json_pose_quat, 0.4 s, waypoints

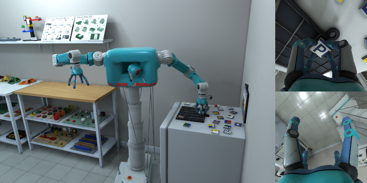R 335 -349 334, 0 0 -100, 0 100 0, 126, tips 0 -73 123, 72 0 123, 0 72 123, -72 0 123. L 106 566 30, 1 0 -100, 24 97 0, 40, tips 0 26 123, 26 0 123, 0 -27 123, -27 0 123. Base. Camera 1764 307 756, -94 -15 -31, -14 99 -4
{"right": {"position": [0.335, -0.349, 0.334], "rotation": [0.001, 0.000, -1.000, 0.000], "gripper": 0.126, "thumb": [0.000, -0.073, 0.123], "index": [0.072, 0.000, 0.123], "middle": [0.000, 0.072, 0.123], "ring": [-0.072, 0.000, 0.123]}, "left": {"position": [0.106, 0.566, 0.030], "rotation": [0.007, 0.123, 0.992, 0.001], "gripper": 0.040, "thumb": [0.000, 0.026, 0.123], "index": [0.026, 0.000, 0.123], "middle": [0.000, -0.027, 0.123], "ring": [-0.027, 0.000, 0.123]}, "base": [0.000, 0.000, 0.000]}

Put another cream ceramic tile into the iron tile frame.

{"right": {"position": [0.335, -0.349, 0.333]}, "left": {"position": [0.106, 0.566, 0.026], "gripper": 0.025, "thumb": [0.000, 0.016, 0.119], "index": [0.012, 0.000, 0.118], "middle": [0.000, -0.012, 0.118], "ring": [-0.012, 0.000, 0.117]}}
